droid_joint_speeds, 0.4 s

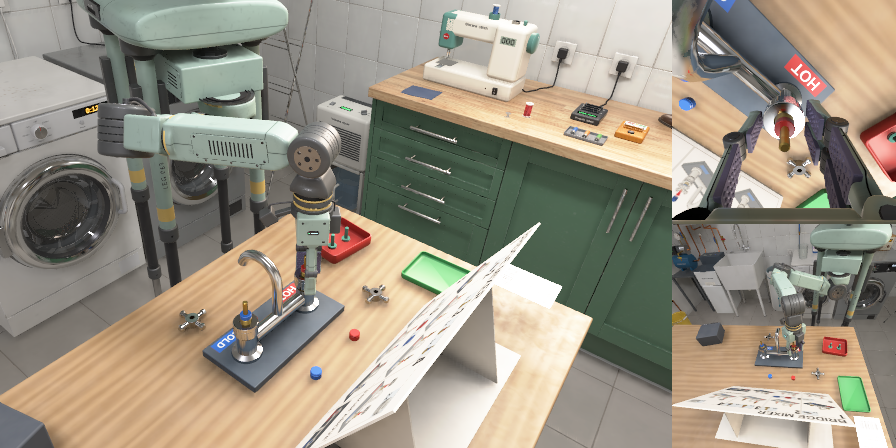R joints 63 113 -81 97 -67 95 158, 712 -89 85, 0 -1 -100, -86 51 -1, 47. Torso joints 602. Base. Camera 1291 -498 681, -65 52 -56, 59 80 6

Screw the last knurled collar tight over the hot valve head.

[0.00, -0.14, 0.13, 0.04, -0.11, 0.12, -1.25, 0.61, 0.000, 0.000, 0.000, 0.000]
